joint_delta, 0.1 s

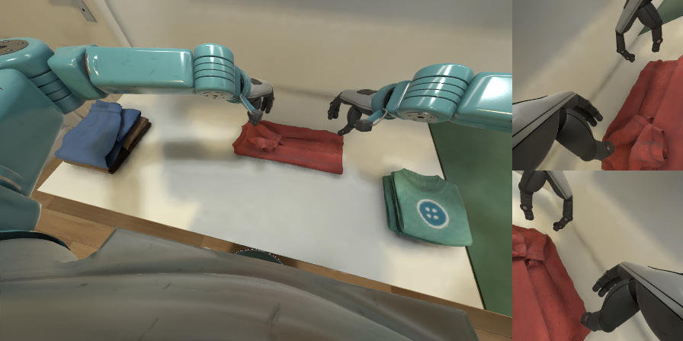R joints 113 47 -111 115 53 -47 61, 563 -139 89, 9 5 -100, 90 43 10, 42, tips 15 18 124, 21 75 126, 4 76 125. L joints 96 39 -90 117 45 -66 64, 547 79 90, 9 -4 -99, -92 38 -10, 42, tips 15 -19 124, 21 -75 126, 4 -76 125. Torso joints 199. Base. Head 12 62. Camera 178 13 453, 46 10 -88, 21 -98 0

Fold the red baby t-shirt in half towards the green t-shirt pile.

R506485497480541527445501t500500500i500501500 L502531499508535548432500t500500500i500499500m500500500
